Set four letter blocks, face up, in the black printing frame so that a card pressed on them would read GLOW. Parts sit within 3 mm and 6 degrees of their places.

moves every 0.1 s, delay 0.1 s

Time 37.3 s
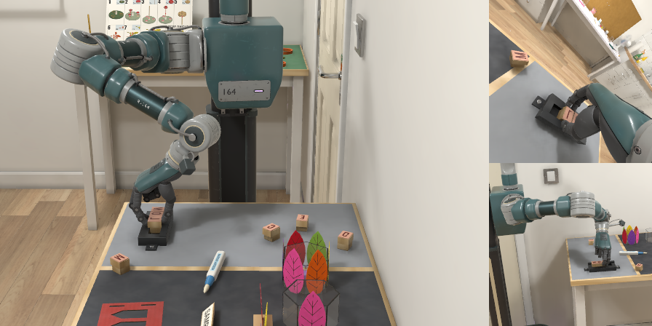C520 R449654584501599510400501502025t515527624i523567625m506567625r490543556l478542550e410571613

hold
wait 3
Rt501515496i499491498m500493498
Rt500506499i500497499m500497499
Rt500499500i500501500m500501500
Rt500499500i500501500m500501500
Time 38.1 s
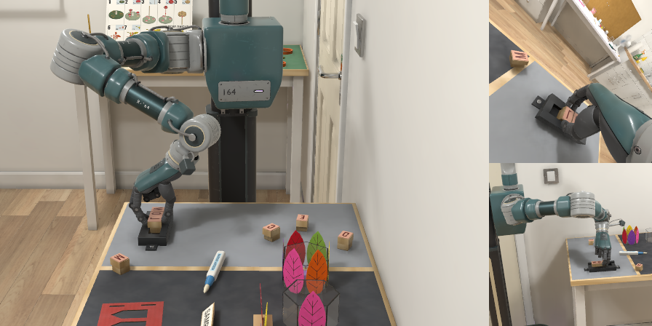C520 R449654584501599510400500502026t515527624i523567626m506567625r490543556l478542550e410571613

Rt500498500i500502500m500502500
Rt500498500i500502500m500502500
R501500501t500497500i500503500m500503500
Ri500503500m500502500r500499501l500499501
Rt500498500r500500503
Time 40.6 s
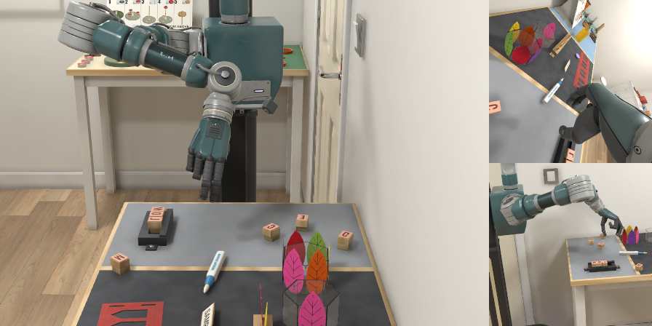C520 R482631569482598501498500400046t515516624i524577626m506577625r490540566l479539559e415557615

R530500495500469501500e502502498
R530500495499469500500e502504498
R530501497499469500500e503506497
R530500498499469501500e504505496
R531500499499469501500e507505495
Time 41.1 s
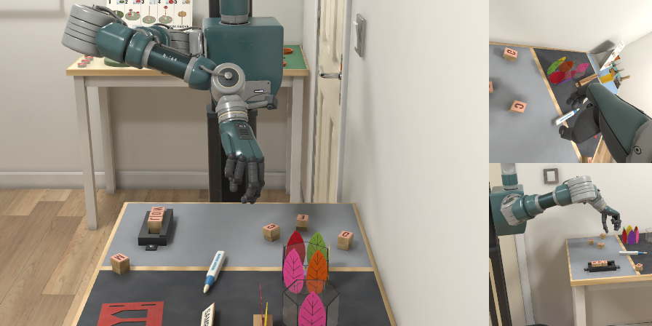C520 R498631566482598490552501415046t515516624i524577626m506577625r490540566l479539559e417558613

R531500499499469500500e508505495
R530500500499469500500
R530499500499469500500
R530500501499469500500
R530501502499469500500
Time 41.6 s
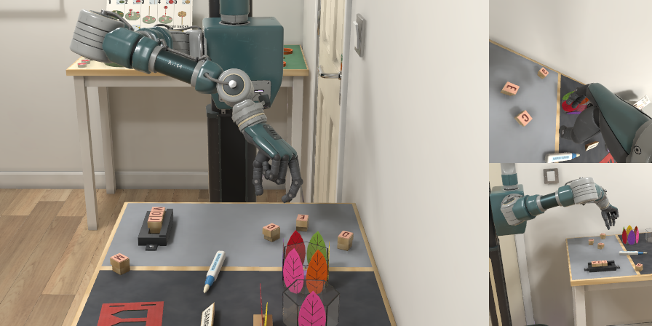C520 R514631564489597480590501456046t515516624i524577626m506577625r490540566l479539559e422560610

R530501503498469500500
R530501504498469500500
R530503505498468500500
R530504505499468500500e523530490
R529506505499469499500e528528491
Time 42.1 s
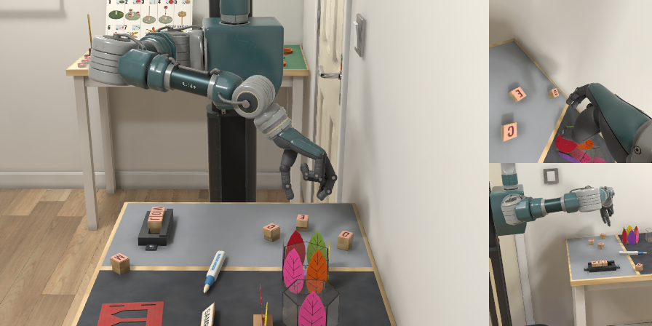C520 R530632565502597475599501511046t515516624i524577626m506577625r490540566l479540559e430572605

R528507505498469499500
R527510506498468499500
R526512506498468499500
R523517506498469499500
R520520506499470499500e545519502
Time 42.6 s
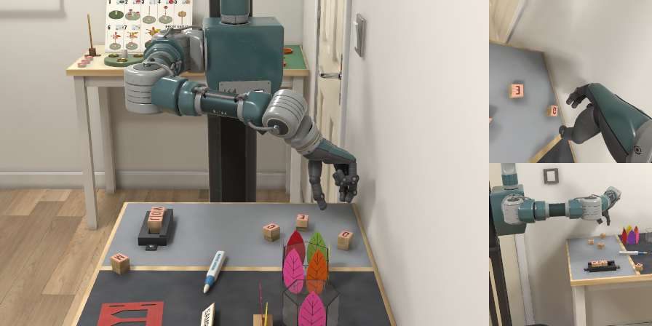C520 R545637567517596479578500563046t515516624i524577626m506577625r490540566l479539559e448586601

R514522504499472499500e543514504
R508521502499476499500
R503519501499485499500
R501516501499494500500
R499509501499498500500
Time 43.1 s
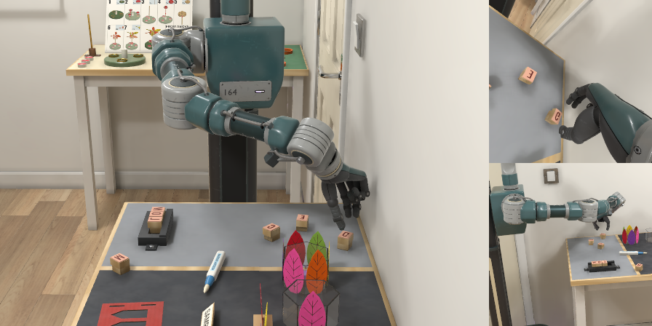C520 R550648569526596486548500588046t515516624i524577626m506577625r490540566l479540559e467594603

R500503501
hold
hold
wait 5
R499500501
hold
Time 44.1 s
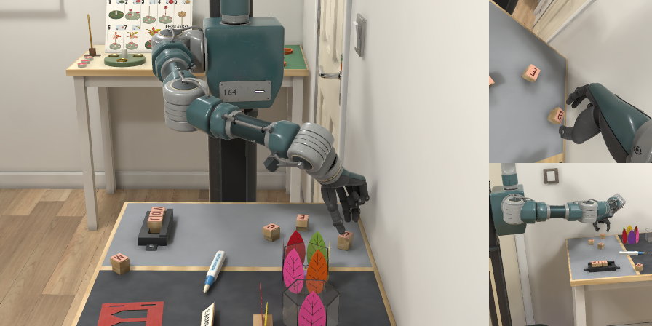C520 R550650569526596486547500588046t515516624i524577626m506577625r490540566l479540559e468595603

hold
hold
R500504502
R499509502t500503500i500497500m500498500
R499513501t500505500r500500499
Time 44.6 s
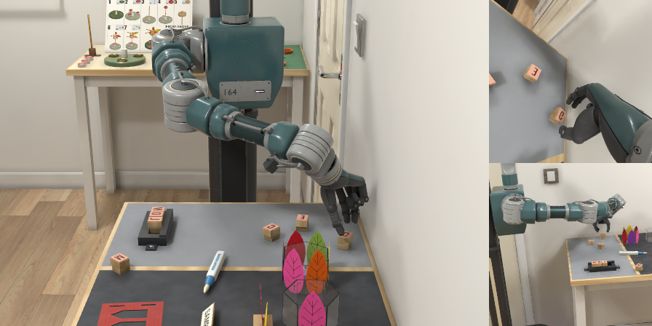C520 R550651569526596486547500588046t515516624i524577626m506577625r490540566l479540559e467596603

R500515501t500502500m500498500r500501500
R501513501t500506500i500494500m500493500r500501500
R500509501t500510500i500494500m500489500r500500501
Ri500494500m500495500r500499500
Rt500503500i500494500m500495500
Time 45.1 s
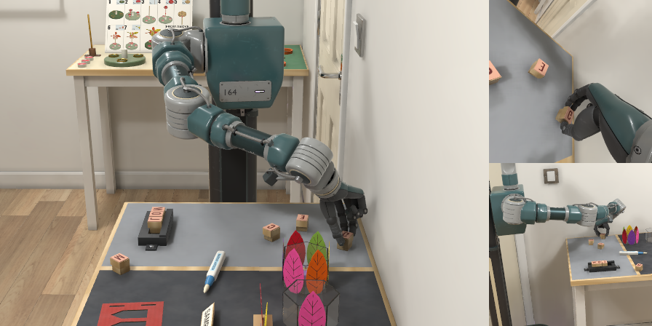C520 R550657569526596486547500588028t515525624i524570626m506568626r490540567l479540559e468599604

Rt500503499i500497499m500497499r500500499
Rt501510497i499494498m500493497r500500497l500500498
Rt502519494i499492497m500491496
Rt502520494r500500497l501500497
R501498502i499491498m499491497r500500497
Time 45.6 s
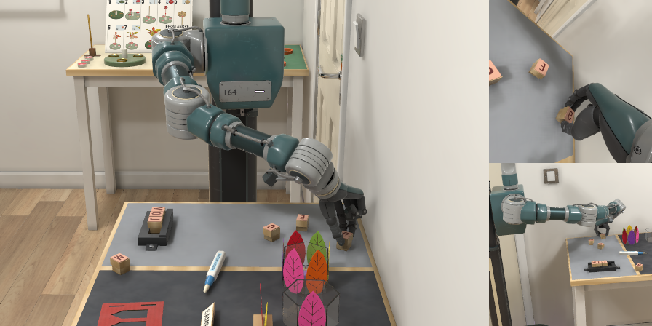C520 R549657569526596486547500588025t515527624i524567625m507566625r490540564l479540558e468600604

R501489502r500500497l501501498
R498477501500501500500r500500497l500500498
R485465502500506500500r500500497l500500498e472482493
R471460504500511500500e450476492
R457467504500518500500r500501498l500501498
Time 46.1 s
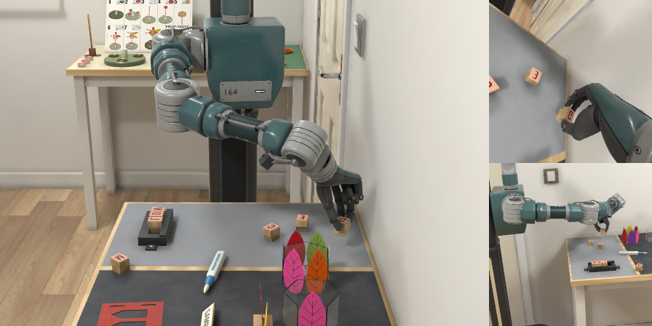C520 R546647569525596485552500586025t515527624i524567625m506566625r490540559l479540554e463595602

R452480505501524500500
R453489506501528500500
R458494507501530500500r500501498l500501498e438486513
R462497506501531501500
R465498505500531501500
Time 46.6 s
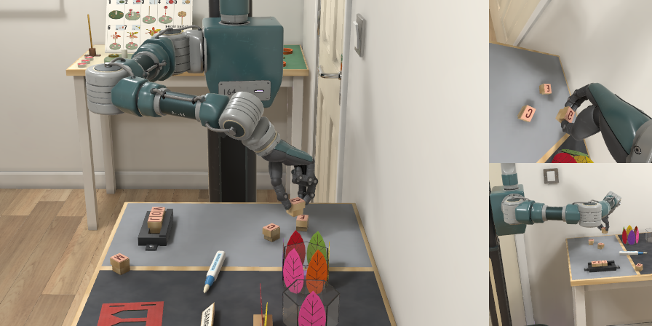C520 R522638571515596475585500553025t515527624i524567625m506566625r490541557l478541551e427587605

R468499505500531500500r499502499
R470500504500532500500
R472500504501532501500e475477516
R474500503501532501500
R475500503500532501500
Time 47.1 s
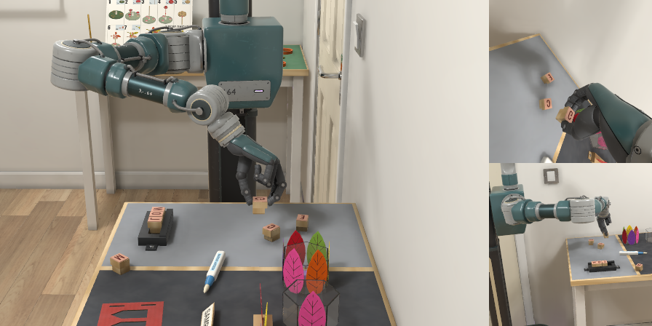C520 R504638573499596471600500498025t515527624i524567625m506566625r490543556l478542551e408576614

R476500503500533500500
R477499502500533500500
R477499501500533501500
R478499501500533501500
R479499502500532500500
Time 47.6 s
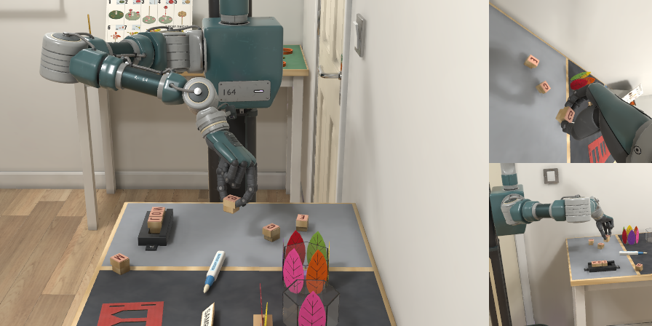C520 R491638574483596477582501443025t515527624i524567625m506566625r490543556l478542551e401573619

R480500502500532500500e503500498
R480500501500533501500e507499495
R481500501500533501500e508499494
R481500501500532501500e511501493
R481500501500532501500e511499493
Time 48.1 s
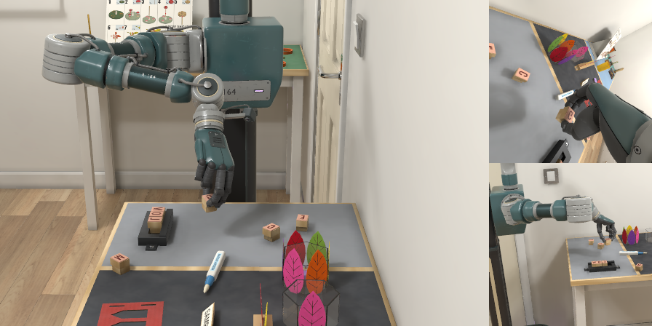C520 R479638575473596490536501407025t515527624i524567625m506566625r490543556l478542551e402574618

R481500501500532501500
R481500501500532501500
R482500501500532501500
R482500501500533501500
R482501501500533501500e510500494
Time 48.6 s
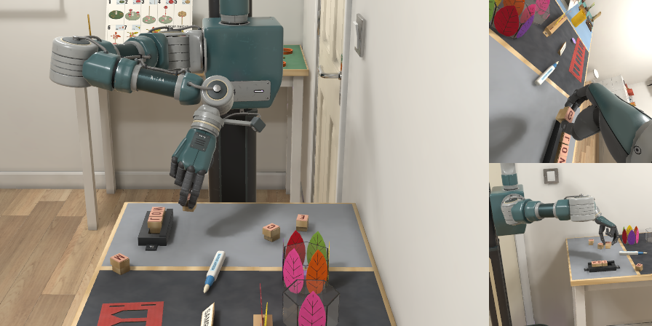C520 R469638575472596507479500402025t515527624i524567625m506566625r490543556l478542551e407575614

R483501501501532501500e511489495
R483501501500532501500e514478496
R483501501500532501500e513474498
R482501501500532501500t500519495m500490497e512477499
R482501501500532501500e508488499
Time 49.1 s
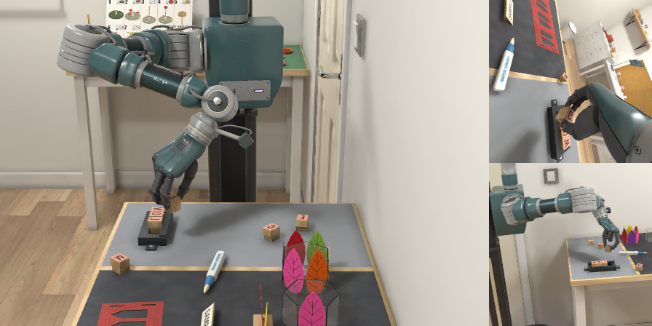C520 R459639576480596522428501431025t515527624i524567625m506566625r490543556l478542551e413568612

R483502501500532501500e507491499
R484503501500532500500e504497499
R485503502500531500500e500503499
R487506502500528501500
R490508502500524501500
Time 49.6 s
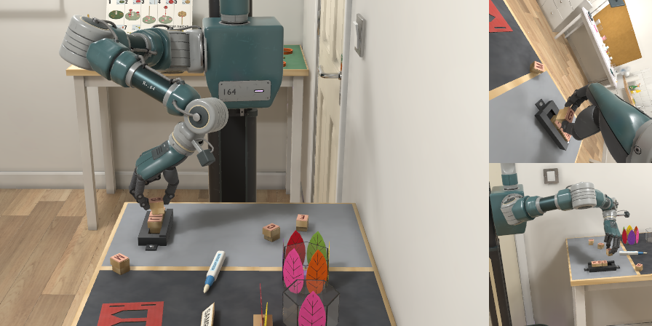C520 R451641577495595529402500482025t514527624i524567625m506566625r490543556l478542551e416564612

R495510501500515500500
R499512501500507500500
R501508501t503519494m500490496
hold
hold
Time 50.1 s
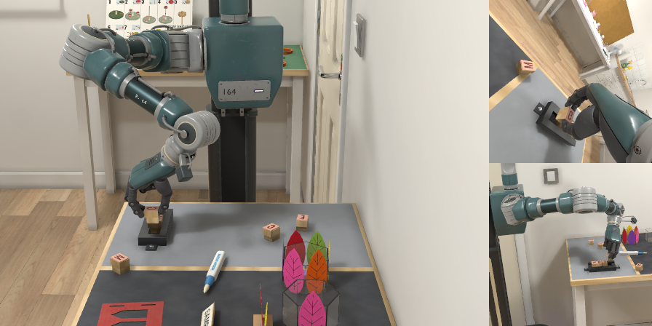C520 R449646577500595530400500502025t515527624i524567625m506566625r490543556l478542551e416568611

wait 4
R501501501
R501503501
R501505502
R500505502499499500500
R500505501
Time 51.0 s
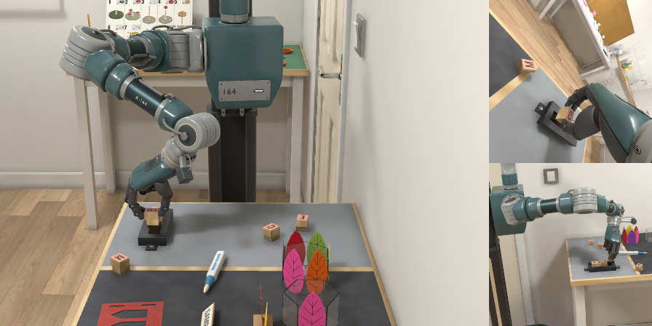C520 R449647577500595530400500501025t515527624i524567625m507566625r490543556l478542551e416569611

R501505501
R501506501
R501506501
R501505502
R502504504
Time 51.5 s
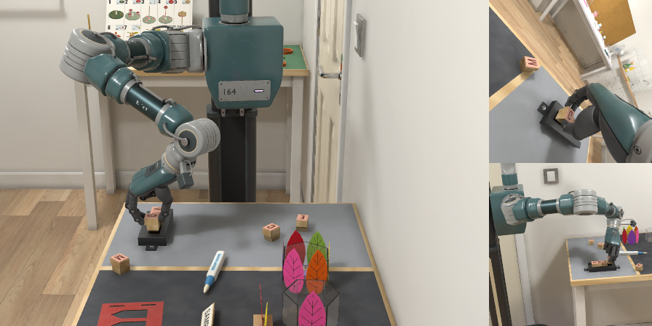C520 R449650577500596529400500500025t515527624i524567625m507566625r490543556l478542551e416571610

R503503504
R502504503
R502505502500499500500
R501506501
R501505500
